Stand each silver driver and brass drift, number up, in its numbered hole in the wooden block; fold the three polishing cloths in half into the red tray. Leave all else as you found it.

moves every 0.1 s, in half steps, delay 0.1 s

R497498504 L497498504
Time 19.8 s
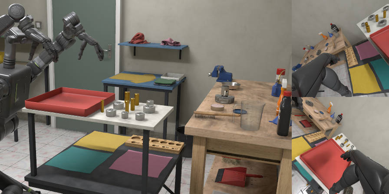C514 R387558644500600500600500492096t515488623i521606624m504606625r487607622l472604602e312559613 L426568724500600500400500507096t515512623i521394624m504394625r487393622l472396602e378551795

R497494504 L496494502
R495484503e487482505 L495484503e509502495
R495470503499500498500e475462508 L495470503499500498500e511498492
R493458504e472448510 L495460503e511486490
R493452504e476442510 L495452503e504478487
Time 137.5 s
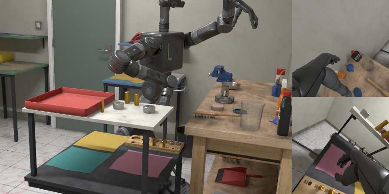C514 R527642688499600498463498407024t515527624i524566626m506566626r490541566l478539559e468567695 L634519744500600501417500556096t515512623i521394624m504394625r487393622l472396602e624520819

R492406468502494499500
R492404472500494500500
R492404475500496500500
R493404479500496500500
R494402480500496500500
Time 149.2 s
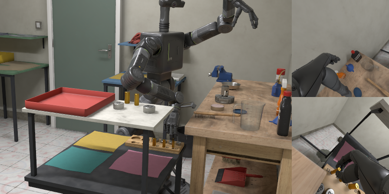C514 R542668698498600495476495403004t515536624i524556626m506554625r490543556l478542551e485587696 L634519744500600500417500556096t515512623i521394624m504394625r487393622l472396602e624520819

R501498502
hold
R501498502
R501500502
hold
hold
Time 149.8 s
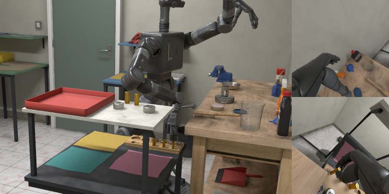C514 R542668698498600495476494403004t515536624i524556626m506554625r490543556l478542551e486588696 L634519744500600500417500556096t515512623i521394624m504394625r487393622l472396602e624520819

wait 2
R499498503
R499500503
R501504502
R501504502
R499504503
R499504503t502510497i498492497
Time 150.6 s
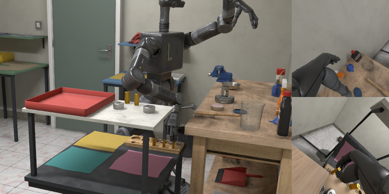C514 R542670698498600495476494403004t515536624i524556626m506554625r490543556l478542551e486589696 L634519744500600500417500556096t515512623i521394624m504394625r487393622l472396602e624520819

R499504503t502511497m500497499
R500504504t502512496i498491496m500496498
R500504504
hold
Ri498491497
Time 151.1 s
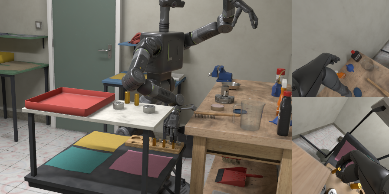C514 R542672698498600495476494403003t515536624i524555625m506554625r490543556l478542551e486589696 L634519744500600500417500556096t515512623i521394624m504394625r487393622l472396602e624520819

hold
hold
Rt501506498i498496498m500498499
Rt500499500i499500500m500500501
Ri500501500m500501500
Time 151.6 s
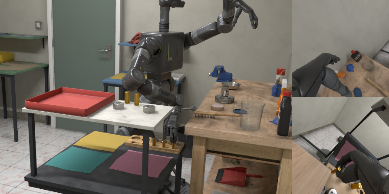C514 R542672698498600495476494403003t515536624i525555626m506554625r490543556l478542551e486590696 L634519744500600500417500556096t515512623i521394624m504394625r487393622l472396602e624520819

Rt500499500i500501500m500502500
Rt500498500i500502500m500503500
Rt500497500i500503500m500503500
Rt500493500i500509499m500510500r500498503l500498503
Rt500495500i499507499r500499503l500499503
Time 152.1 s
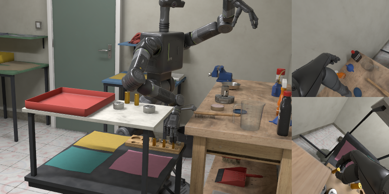C514 R542672698498600495476494403010t515533624i525559626m506557626r490543556l478542551e486589696 L634519744500600500417500556096t515512623i521394624m504394625r487393622l472396602e624520819

Ri499505500m500506500r500498507l501498506
Rr500500504l500499504
Rr500500502l500500503
Rr500500502l500500502
hold
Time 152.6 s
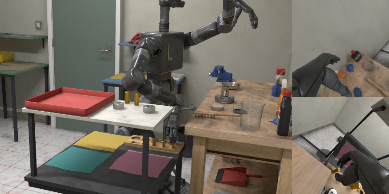C514 R542672698498600495476494403022t515528624i524566626m506565625r490541562l478540557e486589696 L634519744500600500417500556096t515512623i521394624m504394625r487393622l472396602e624520819

Rr500500502
Rr500500502l501500501
R499490503
R499478503
R499462498r500499501l500499501
R495446496502500499500
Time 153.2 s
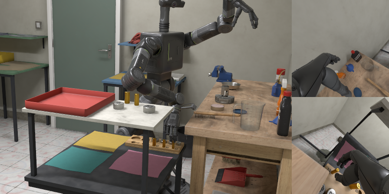C514 R542669698498600495476494403023t515528624i524566626m506565625r490541565l479540559e486589696 L634519744500600501417500556096t515512623i521394624m504394625r487393622l472396602e624520819

R488434486504500498500
R477428474505498497500
R469426462505496497500t500498500i500502500m500503500
R465426459506496499500
R466422461504494500500t500495500i500505500m500506500
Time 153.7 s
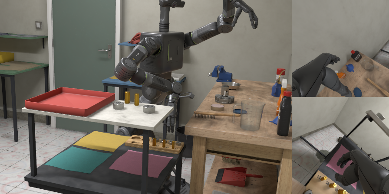C514 R537652691500600498477498403024t515527624i524567626m506567625r490540566l478539560e476576694 L634519744500600500417500556096t515512623i521394624m504394625r487393622l472396602e624520819

R467418463502492499500t501494500i500506500m500505500
R471416466500492500500m500504500
R473414469500492500500t500493500i500507500m500507500
R474412473500492500500t500496500i500503500m500504500
R478410475500492500500t500492500i500507500m500507500
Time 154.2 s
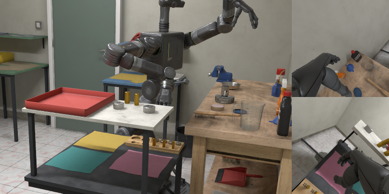C514 R529631682500600500484500401041t515519624i524575626m506575626r490540566l478539560e460558698 L634519744500600500417500556096t515512623i521394624m504394625r487393622l472396602e624520819

R484408482500494500500t500497500i500503500m500503500
R488406486498494501500t500494500i500506500m500506500
R491406487498494501500t500497500i500503500m500503500
R494406488500494500500t500494500i500506500m500505500e473490521
R494410488500494500500t500497500i500503500
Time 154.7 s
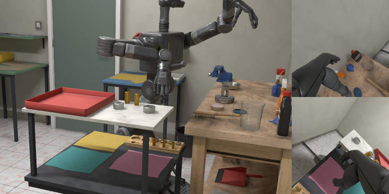C514 R526607677500600500490500400054t515512624i524582626m506582626r490540566l478539560e450549706 L634519744500600500417500556096t515512623i521394624m504394625r487393622l472396602e624520819

R495422491500494500500t500496500i500504500m500504500
R495440494500496500500t500496500i500503500m500504500
R495452496t500497500
R497470499500498500500
R500486500
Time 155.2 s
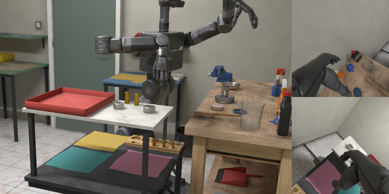C514 R524590674500600500494500400065t515507624i524587626m506587626r490540566l478539560e447548708 L634519744500600500417500556096t515512623i521394624m504394625r487393622l472396602e624520819

hold
hold
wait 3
R504498503
R506498503 B500500498
R510496502500498500500 B500500496
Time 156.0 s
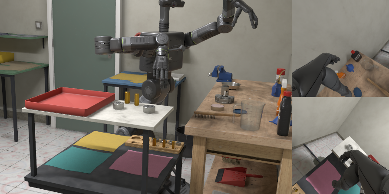C514 R524590674500600500495500400066t515507624i524587626m506588626r490540566l478539560e447548708 L634519744500600500417500556096t515512623i521394624m504394625r487393622l472396602e624520819

R512496501 B500500494
R514498502500498500500 B500500492
R519498501500496500500 B500500491
R523498501500494500500 B500500490
R526498502500494500500 B500500488
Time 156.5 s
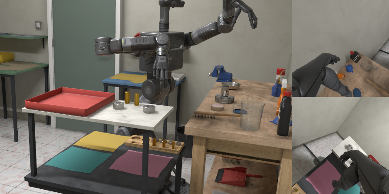C514 R524589674500600500494500400066t515507624i524587626m506588626r490540566l478539560e447549708 L632519742500600500418500558096t515512623i521394624m504394625r487393622l472396602e624520817

R529498503498494501500 B500500486
R530498502498494501500 B500500485
R532496501500494500500 B500500484
R537496501500494500500 B500500483
R539498502500492500500 B500500482
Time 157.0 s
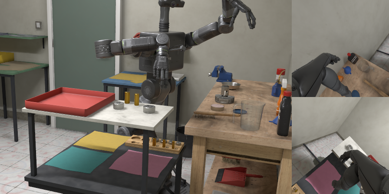C514 R524589674500600500495500400066t515507624i524587626m506588626r490540566l478539560e448553707 L628519737500600500421500562096t515512623i521394624m504394625r487393622l472396602e624520812

R541498501500492500500 B500500481
R544498502499492498500 B500500480
R544498502499490498500 B500500479
R546496501500490500500 B500500478
R548496502500490500500 B500500477
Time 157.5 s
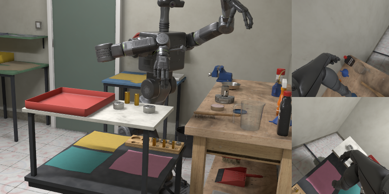C514 R525590674500600500495500400066t515507624i524587626m506588626r490540566l478539560e449557706 L623519730500600501426500567096t515512623i521394624m504394625r487393622l472396602e624520805

R549496504500490500500 B500500476
R549498504498490501500 B500500476
R551498503498490501500 B500500476
R551498503500490500500 B500500476
R551496503500490500500 B500500475
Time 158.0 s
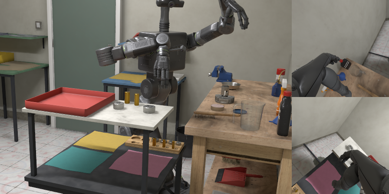C514 R525590674500600500495500400066t515507624i524587626m506588626r490540566l478539560e451562706 L615519723500600501432500573096t515512623i521394624m504394625r487393622l472396602e622520797

R550496501499490498500 B500500475
R550498501499490498500 B500500475
R551498503500490500500 B500500476
R551498503500490500500 B500500476
R551496503500490500500 B500500476
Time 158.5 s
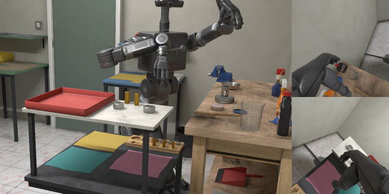C514 R525590674500600500495500400066t515507624i524587626m506588626r490540566l478539560e452565708 L605519715500600501440500580096t515512623i521394624m504394625r487393622l472396602e620520788

R548496502500490500500 B500500477
R547498503498490501500 B500500478
R544498502497492499500 B500500479
R544496502499492498500 B500500479
R542496503500492500500 B500500480
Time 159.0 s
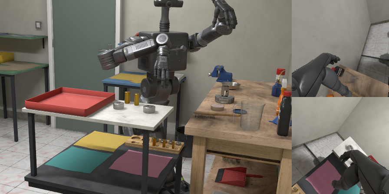C514 R525590674500600500495500400066t515507624i524587626m506588626r490540566l478539560e453567711 L596519709500600501447500585096t515512623i521394624m504394625r487393622l472396602e617520781

R539498502500492500500 B500500481
R537498501500492500500 B500500483
R535498502500492500500 B500500484
R533496503499494498500 B500500485
R529496503499494498500 B500500486
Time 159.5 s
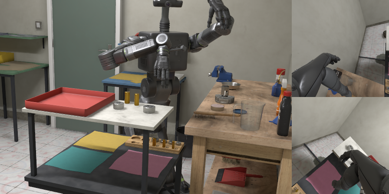C514 R525590674500600500495500400066t515507624i524587626m506588626r490540566l478539560e454567713 L588519704500600500453500588096t515512623i521394624m504394625r487393622l472396602e614520775

R526496502 B500500487
R524498503498496501500 B500500489
R520498503498496501500 B500500491
R517498502500496500500 B500500492
R513498502 B500500493
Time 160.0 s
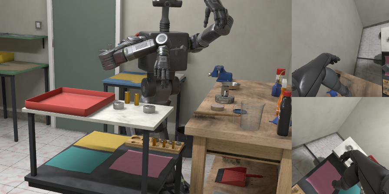C514 R525589674500600500495500400066t515507624i524587626m506588626r490540566l478539560e454567714 L583519702500600500457500590096t515512623i521394624m504394625r487393622l472396602e612520771

R511498503500498500500 B500500495
hold
R504496503 B500500499
hold
hold
R496496493
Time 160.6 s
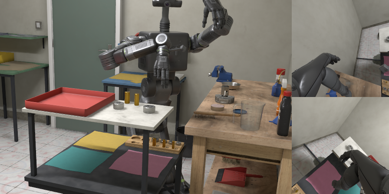C514 R525589674500600500495500400066t515507624i524587626m506588626r490540566l478539560e454567715 L581519701500600500458500591096t515512623i521394624m504394625r487393622l472396602e611520770

R492494480
R488490464500498500500
R483488450
R477488438500496500500
R475486430498496501500
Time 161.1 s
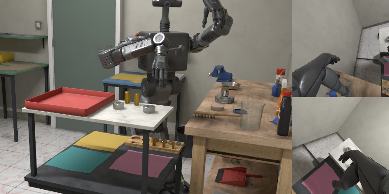C514 R522588664500600500496500400066t515507624i524587626m506588626r490540566l478539560e453566715 L581519701500600500458500591096t515512623i521394624m504394625r487393622l472396602e611520770

R473486426498496501500
R473490426
R474494424499496498500
R474498424
R474500424498498501500
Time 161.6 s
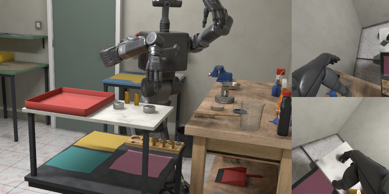C514 R515586646500600501500501400066t515507624i524587626m506588626r490540566l478539560e455563714 L581519701500600500458500591096t515512623i521394624m504394625r487393622l472396602e611520770

R475502425498498501500
R475504427
R476508429497498499500
R482516444
R487522462498498501500
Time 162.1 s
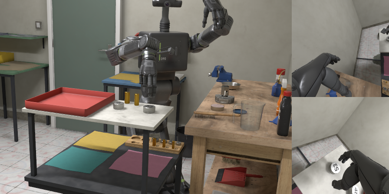C514 R508588624501600501502501400066t515507624i524587626m506588626r490540566l478539560e463560712 L581519701500600500458500591096t515512623i521394624m504394625r487393622l472396602e612520770

R493524479
R497524490
hold
R501504502
hold
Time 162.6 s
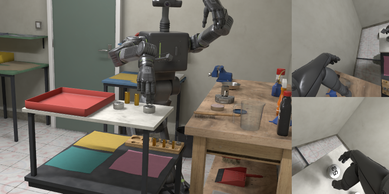C514 R506594619500600500503500400066t515507624i524587626m506588626r490540566l478539560e468561711 L581519701500600500458500591096t515512623i521394624m504394625r487393622l472396602e612520770

hold
hold
hold
R501496506
hold
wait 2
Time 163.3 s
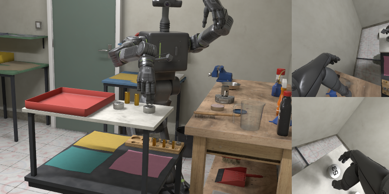C514 R506594619500600500502500400066t515507624i524587626m506588626r490540566l478539560e467561711 L581519701500600500458500591096t515512623i521394624m504394625r487393622l472396602e612520770

R502504504t500501500i500501500
R502512504i500499500m500499500
R502522504
R501526502
R501524502
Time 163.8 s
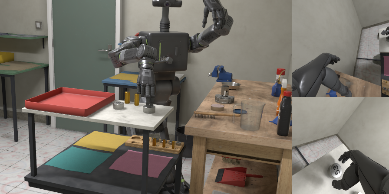C514 R506598619500600500503500400064t515507624i524586626m506587626r490540566l478539560e467563711 L581519701500600500458500591096t515512623i521394624m504394625r487393622l472396602e612520770

R502518504
R502508504
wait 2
Rt500503500i500498500m500497500
Rt500505500i500496500m500495500
Rt500505500m500495500
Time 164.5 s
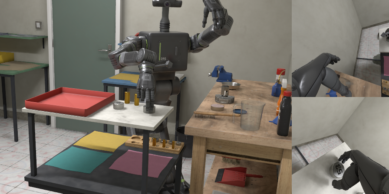C514 R506602619500600500502500400064t515507624i524586626m506587626r490540566l478539560e467565711 L581519701500600500458500591096t515512623i521394624m504394625r487393622l472396602e612520770

Rt500505500i500496500m500495500
Rt500504500i500495500m500495500
Rt500504500m500495500
Rt500504500i500495500m500499500
Rt500499500i500495500
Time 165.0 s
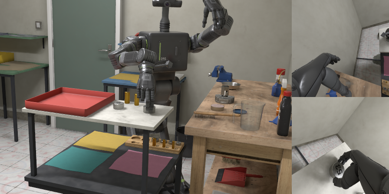C514 R506602619500600500502500400050t515514624i524579626m506579626r490540566l478539560e467565711 L581519701500600500458500591096t515512623i521394624m504394625r487393622l472396602e612520770

Rt500503500i500497500m500497499
Rt501513498i499494499m500492498r500500498l501501498
Rt502524496i499490498m500488497r500500497
Rt502526495i499489498m500488497l501501497
Rt502526495i499487498m499487497r500500497
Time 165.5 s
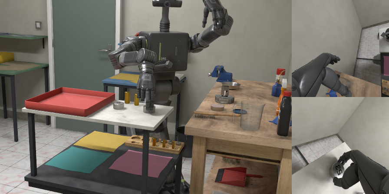C514 R506602619500600500502500400047t515515624i524577626m506577625r490540564l479540558e467565711 L581519701500600500458500591096t515512623i521394624m504394625r487393622l472396602e612520770

Rr500500497l501500498
Rl500500498
Rr500500497l500500498
hold
R502494504r500501497l500501498
R502482504
